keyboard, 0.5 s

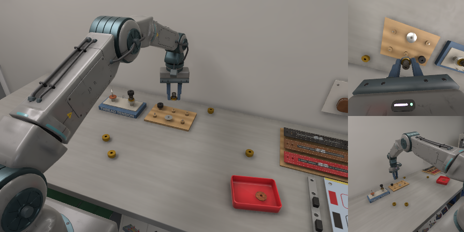R 13 529 869, 0 100 -1, -100 0 -5, 29. Base. Camera 1435, 2 58 81, 100 -3 0

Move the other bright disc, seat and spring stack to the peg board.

> f41 x6
